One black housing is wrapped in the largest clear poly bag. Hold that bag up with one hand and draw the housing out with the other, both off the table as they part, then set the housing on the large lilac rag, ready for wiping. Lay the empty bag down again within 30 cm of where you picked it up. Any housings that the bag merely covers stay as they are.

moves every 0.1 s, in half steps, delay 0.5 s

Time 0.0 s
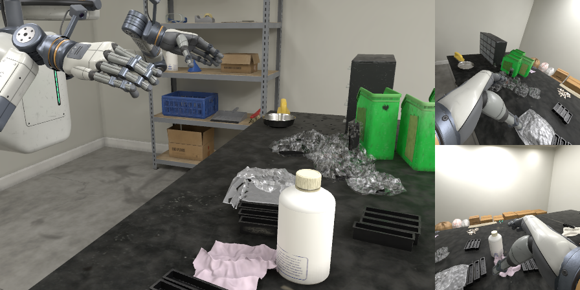C517 R465525426577562516548460422096t515488623i521606624m504606625r487607622l472604602e385555403 L491521525561562451432510428096t515512623i521394624m504394625r487393622l472396602e444527590

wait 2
Ri501500500r500489501l500498501
Ri502500500m501500500r500458494l502476507
Ri502500500m502500500r502437467l506446496
Rm502500500r503451448l507440468
Rl505463455
Rl501490465
Rl500500486
Rt500501500i500499500m500499500r500500495l500501494 Lt500499500i500501500m500501500r500501500l500501500
R497502500497496503500t500512501i500485501m500488500 L503504497504506498500t500489501i500512501m500512500r500512500l500509505
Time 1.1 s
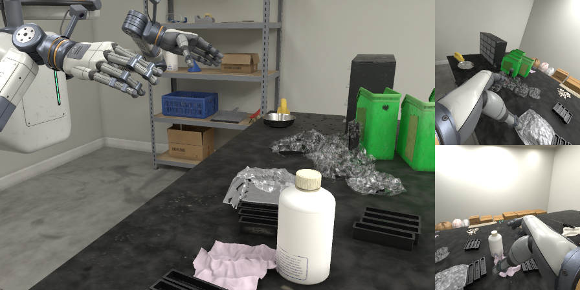C517 R465525426577562516548460422096t515488623i523605624m505606625r488561613l474575609e385555403 L491521525561562451432510428096t515512623i521394624m504394625r487393622l472396602e444527590

R496506502495490509500 L508510494510514495500t500488501i500514501r500512500l500508504
R493514502490482518500t500514501i501487500m500488500 L517520489519528490500t500486501i500513500m500512500r500512500
R490520502485474527500t500512500i501489500m500488500 L525528482529540488500t500487500i500511500m500512500r500512500l501511503
R487522502483470530500t500513500i500488500m500488500 L529534478534548484500t500495500i500505500m500510500r500510500l500506502
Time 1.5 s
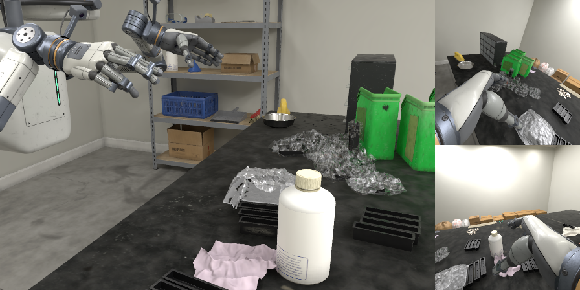C517 R465525426577562516548460422096t515488623i523606624m506606625r490540571l478538563e385555403 L491521525561562451432510428096t515512623i521394624m504394625r487393622l472396602e444527590

R486524504481468531500t500512500i500488500m500488500 L531536476535552483500t500495500i500504500m500505500r500505500l500505501
R488526505483464530500t500511500i500488500m500488500 L531536476535552483500t500497500m500500499r500502500l499500499
R488526505482462527500t500510500i500488500m500488500 L531534476535550483500t500488500i500506500m500501500r500501500l499499499
R486528504485458521500t500509500i500495500m500488500 L532536475535552483500t500497500i500502500m500502500l499497498
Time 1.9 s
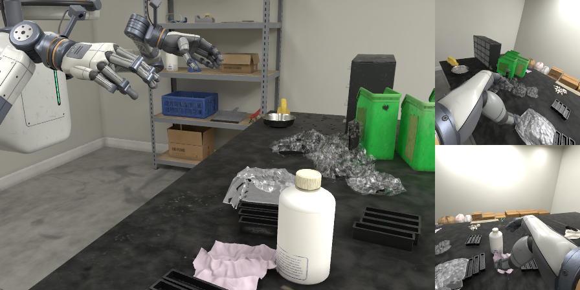C517 R464527426571568518556461427077t515501624i523590625m506594625r490540566l479539560e383553402 L493524524558563449425518437077t515499624i521409625m504406625r487406622l472406607e440527594

R485530503486456517500t500508500i500495500m500495500 L531536476535552483500t500490499i500506500m500505500l499497498
R485530503488454514500t500503500m500496500 L531536476535552483500t500505500i500498500m500501500
R486530504491454511500i500499500m500499500 L531536476534550484500t500505500
R486532504492454506500t500506499i499496499m500495499r500500499l500500499 L531534476533548483500
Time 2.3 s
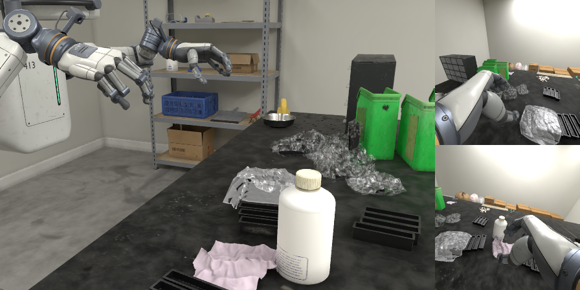C517 R460533427548585522580469448046t515516625i524575625m506578625r490540566l479539560e381548398 L499532519547571447412539475061t515491625i521416625m504415625r488415622l473417611e431524601

R483530504494456500500t500504499i500498499m500498499 L528534476533546483500e535512474
R482532503495456496500t500501500i500501500m501500500r500501500l501500500 L526538472533546483500e538516467
R482534503496454489500i500502501m500502501 L527546465534550481500e546526455
R482534503497454485500l500500501 L524558460535550483500e548530446
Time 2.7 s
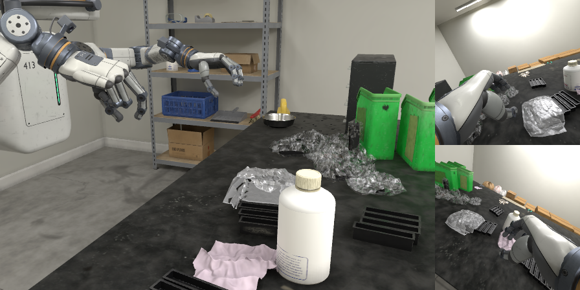C517 R456540428527593525595477480028t515525625i524567626m506568626r490540566l479539560e377547396 L505540513536580451417551522049t515483624i521420625m504418625r488416622l473418611e432525600

R479536503500454482500 L523560457537552481500e551528436
R477536502501456477500 L522562456537552481500
R477538502502462470500r500499500 L523564454537552481500
R477538502504466464500 L523564454535552483500
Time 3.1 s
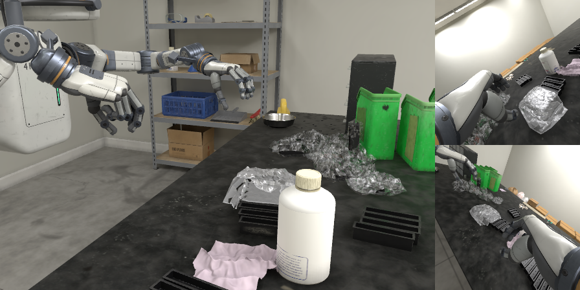C517 R452547429516595528597480515022t515529624i524565625m506565625r490540566l479539559e373549396 L511547508530586460437550560057t515489624i521417625m504417625r488416622l473418611e440529594

R479538500503468463500 L522562456534550481500
R480534502503472466500 L519556461531546482500
R485526503503478474500 L516544472524534487500
R492516501501486483500 L511526483515520492500
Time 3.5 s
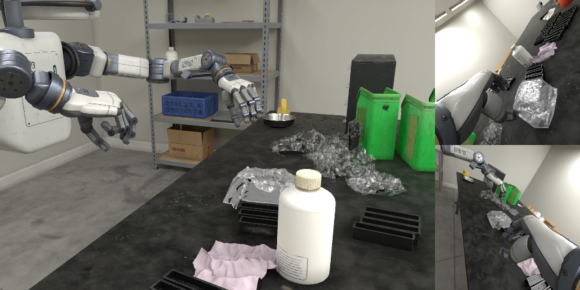C517 R448554430518593533583468546024t515527624i523566626m506567626r490541566l478539560e367555399 L517561500528592472472536589057t515489624i521417625m504417625r488416622l473418611e450535580

L505512494507510495500
R498502499
hold
hold
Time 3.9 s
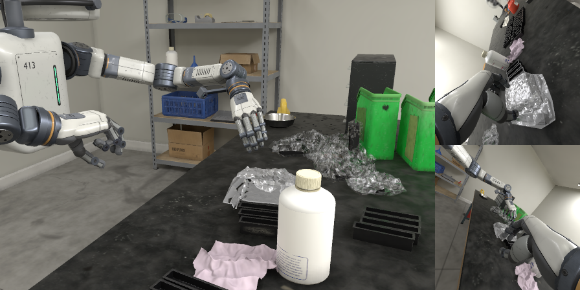C517 R443562431532585543558447562025t515527624i523566626m506567626r490540566l478539560e360565405 L521574490532594485511512599057t515489624i521417625m504417625r488416622l473418611e459538561

L505512497
L511528496
L518548494
L521558494
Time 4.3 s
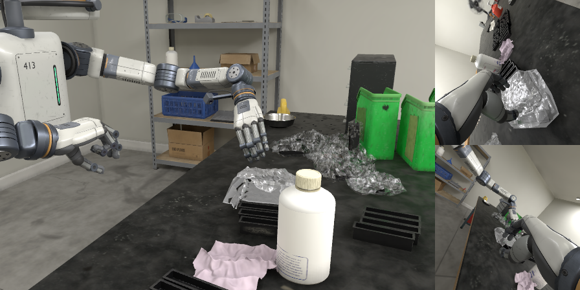C517 R442564431535582545550442565025t515527624i523566626m506567626r490540566l478539560e360567407 L523578488534593488521505598057t515489624i521417625m504417625r488416622l473418611e461538555

L516550493
L512536495
L508522496
L506514500
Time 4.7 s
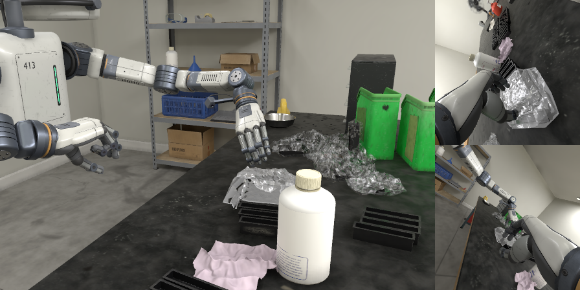C517 R442564431535582545550443565025t515527624i523566626m506567626r490540566l478539560e360567407 L525582488534593488521505598057t515489624i521417625m504417625r488416622l473418611e461538553

L503506500
hold
hold
L500500500
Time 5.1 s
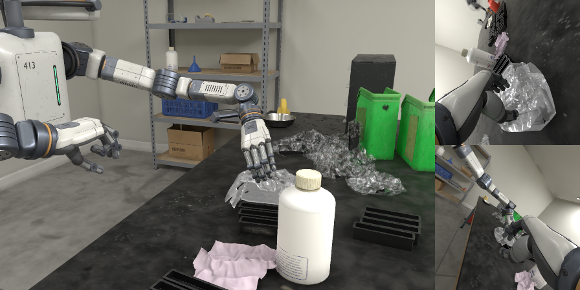C517 R442564431535582545550443565025t515527624i523566626m506567626r490540566l478539560e360567407 L528592486534593488521505598057t515489624i521417625m504417625r488416622l473418611e461541545

hold
Lt500495500i500505500m500505500r500505500l499496498
Ll499496498
L502500501t500495500i500505500m500505500r500505500l499496498
Lt500496500i500505500m500505500r500505500
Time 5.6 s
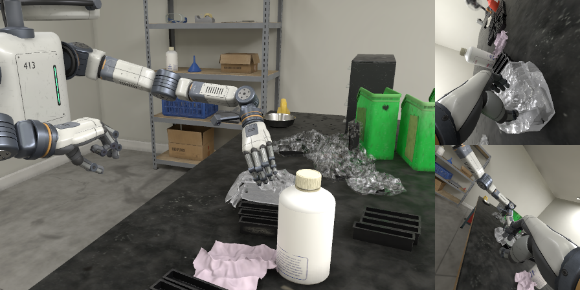C517 R442564431535582545550443565025t515527624i523566626m506567626r490540566l478539560e360567407 L528593486534593488521505598057t515489624i521417625m504417625r488416622l473418611e461541543

Lt500496500i500505500m500505500r500505500
Lt500496500i500505500m500505500r500505500l499495498
Lt500496500i500505500m500505500r500505500l499492498
Lt500496500i500505500m500505500r500505500
Lt500496500i500505500m500505500r500505500
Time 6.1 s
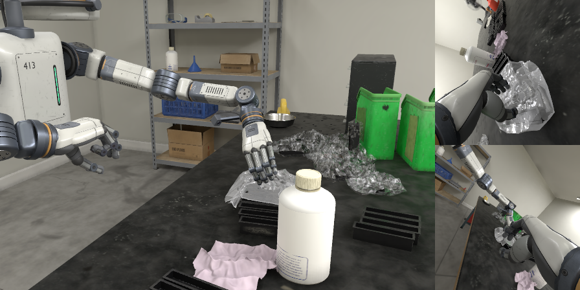C517 R442564431535582545550443565025t515527624i523566626m506567626r490540566l478539560e360567407 L529593486534593488521505598047t515484624i521422625m504422625r488421622l473418611e461541543

Lt500496500i500505500m500505500r500505500
Lt500496500i500505500m500505500r500505500
Lt500496500i500505500m500505500r500505500
Lt500496500i500506500m500505500r500505500
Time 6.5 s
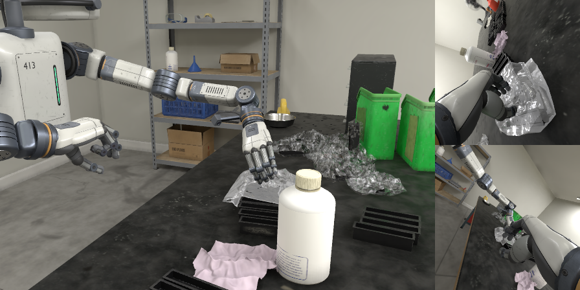C517 R442564431535582545550443565025t515527624i523566626m506567626r490540566l478539560e360567407 L528593486534593488521505598036t515480624i521429625m504429625r488428622l473413610e461541543

Lt500496500i500506500m500505500r500505500
Lt500495500i500506500m500505500r500505500
Lt500495500i500506500m500505500r500505500
Lt500496500i500506500m500505500r500505500
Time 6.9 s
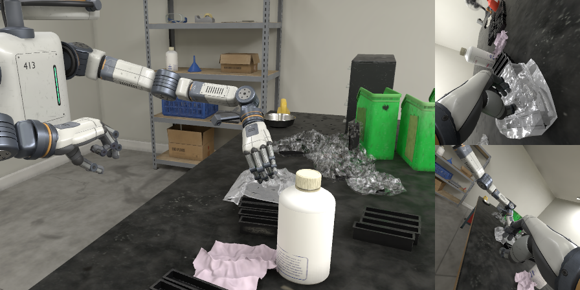C517 R442564431535582545550443565025t515527624i523566626m506567626r490540566l478539560e360567407 L528593486534593488521505598025t515475625i521435626m504435625r488434622l472410609e461541543

Lt500495500i500507500m500505500r500505500
Lt499495500i500507499m500505500r500506500
Lt499495500i500508498m500506500r500506500
Lt500494499i500506498m500506499r500506500
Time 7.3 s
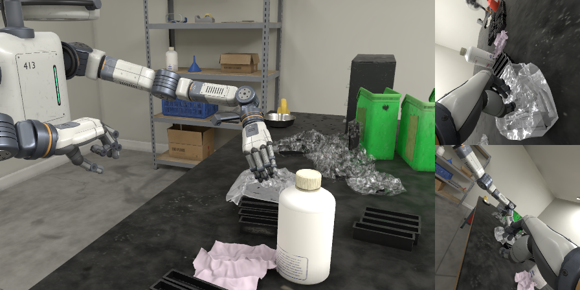C517 R442564431535582545550443565025t515527624i523566626m506567626r490540566l478539560e360567407 L528593486534593488521505598014t515470625i521442626m504441625r488440622l472410609e461541543

Lt500493499m500506499r500505500
Lt500493499
Lt501494498i499503499m500501500
Lt503479492i498511495m500504497l501501500
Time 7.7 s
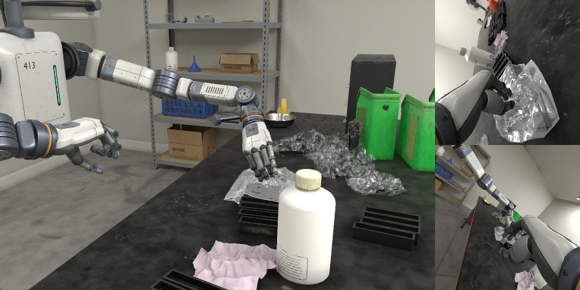C517 R442564431535582545550443565025t515527624i523566626m506567626r490540566l478539560e360567407 L528593486534593488521505598003t515466625i521449626m504447626r488447622l472410609e461541543

Lt505466484i497518491m501508495
Lt507461480i498522489m501509495l500502501
L500500503l500502501
hold
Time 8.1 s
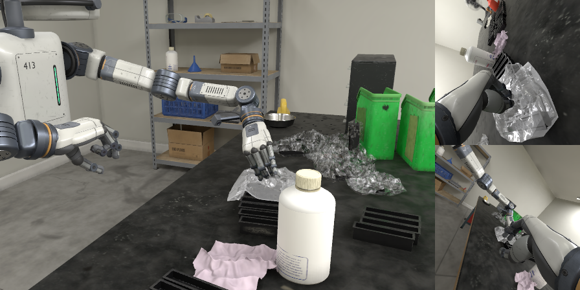C517 R442564431535582545550443565025t515527624i523566626m506567626r490540566l478539560e360567407 L528593486534593488521505598000t514464625i521452625m504453625r488453622l472410609e461541543

L500500503
L500500503i497523488l500499500
L502500504
L502500504
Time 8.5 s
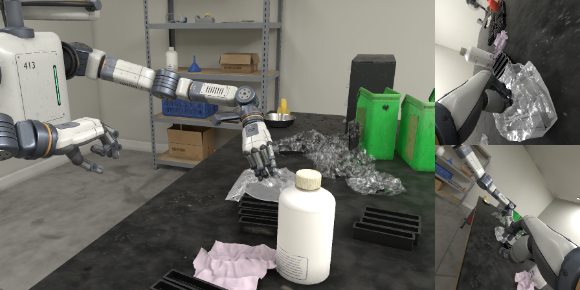C517 R442564431535582545550443565025t515527624i523566626m506567626r490540566l478539560e360567407 L528593486534593488521505598000t514460624i522450625m505455624r488453622l473411609e461541543

L500498503
L500498503
L500500503
L502500504
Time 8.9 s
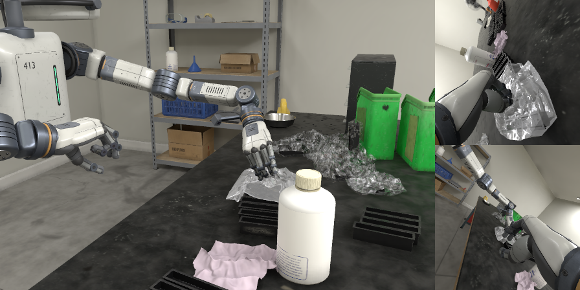C517 R442564431535582545550443565025t515527624i523566626m506567626r490540566l478539560e360567407 L529593487534593488521505598000t514460624i522450626m505455624r488453622l472412610e461541543

L502500504
L502500504
L500500503
L499500504
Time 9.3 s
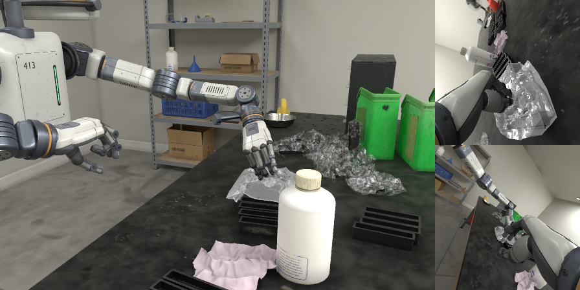C517 R442564431535582545550443565025t515527624i523566626m506567626r490540566l478539560e360567407 L529593488534593488521505598000t514460624i522450626m505455624r488453622l472412610e461541543

L499500504
L502500504
hold
L502500501
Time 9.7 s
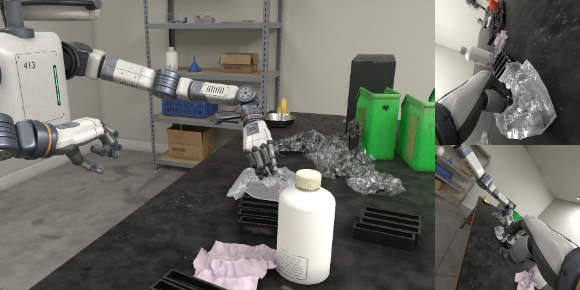C517 R442564431535582545550443565025t515527624i523566626m506567626r490540566l478539560e360567407 L529593488534593488521505598000t514460624i522450626m505455624r488453622l472412610e461541543

L500500503
hold
hold
hold
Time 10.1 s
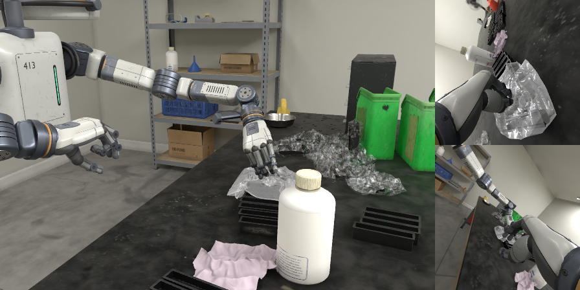C517 R442564431535582545550443565025t515527624i523566626m506567626r490540566l478539560e360567407 L529593489534593488521505598000t514460624i522450626m505455624r488453622l472412610e461541544

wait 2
L499490502
L497478503
L497464503
L495454503
L495448503e506476524
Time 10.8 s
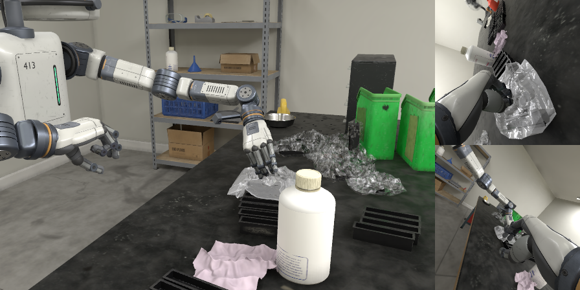C517 R442564431535582545550443565025t515527624i523566626m506567626r490540566l478539560e360567407 L529593490534593488521505598000t514460624i522450626m505455624r488453622l472412610e461541544

L490448505499502502500
L474454507496506505500
L457462508491512508500
L443472509487516510500
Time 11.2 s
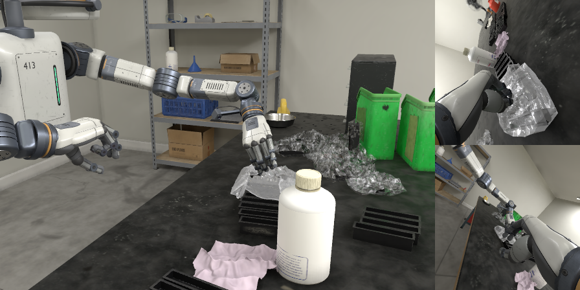C517 R442564431535582545550443565025t515527624i523566626m506567626r490540566l478539560e360567407 L529588490534593488521505598000t514460624i522450626m505455624r488453622l472412610e461540547

L435480508485518511500
L447488507488516508500
L465494504492512506500
L483498501
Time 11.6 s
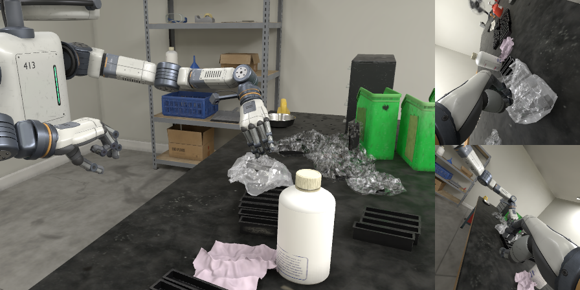C517 R442564431535582545550443565025t515527624i523566626m506567626r490540566l478539560e360567407 L526577491533593486523507597000t514460624i522450626m505455624r488453622l472412610e461536553

hold
hold
hold
hold
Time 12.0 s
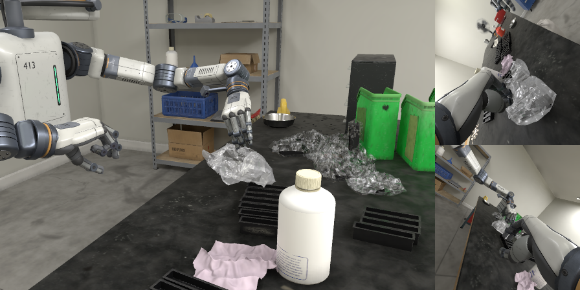C517 R442564431535582545550443565025t515527624i523566626m506567626r490540566l478539560e360567407 L513572492525593473534517593000t514460624i522450626m505455624r488453622l472412610e458539563

hold
hold
hold
hold
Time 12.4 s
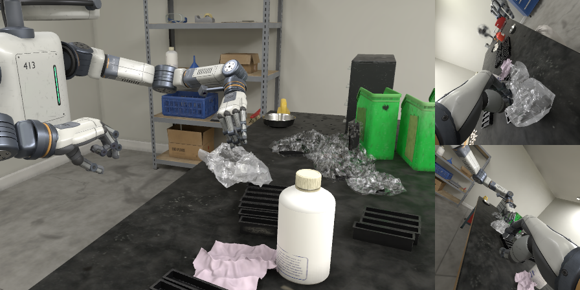C517 R442564431535582545550443565025t515527624i523566626m506567626r490540566l478539560e360567407 L510572493523593472535519591000t514460624i522450626m505454624r488453622l472412610e458539564

hold
hold
hold
hold
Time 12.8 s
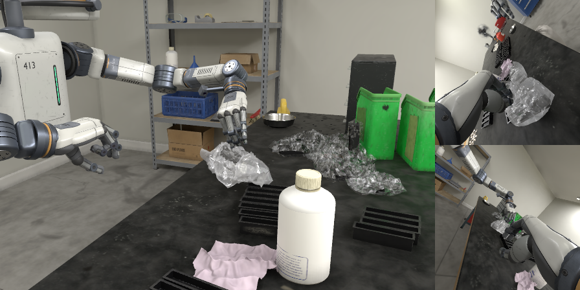C517 R442564431535582545550443565025t515527624i523566626m506567626r490540566l478539560e360567407 L510572493522593472535519591000t514460624i522450626m505454624r488453622l472412610e458539564

hold
hold
hold
hold
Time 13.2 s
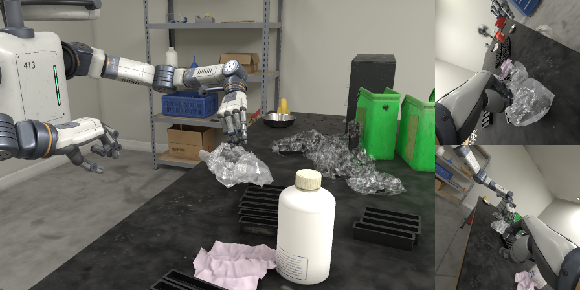C517 R442564431535582545550443565025t515527624i523566626m506567626r490540566l478539560e360567407 L511572493522593472535519591000t514460624i522450626m505454624r488453622l472412610e458539564

hold
hold
hold
hold
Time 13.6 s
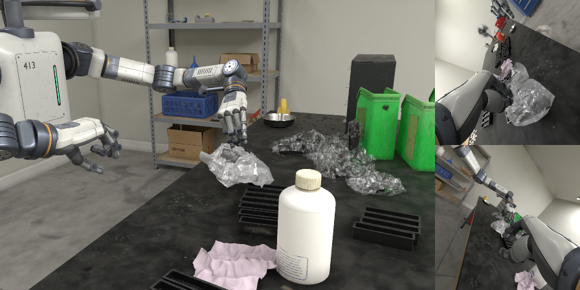C517 R442564431535582545550443565025t515527624i523566626m506567626r490540566l478539560e360567407 L511572493522593472535519591000t514460624i522450626m505454624r488453622l472412610e458539564

hold
hold
hold
hold
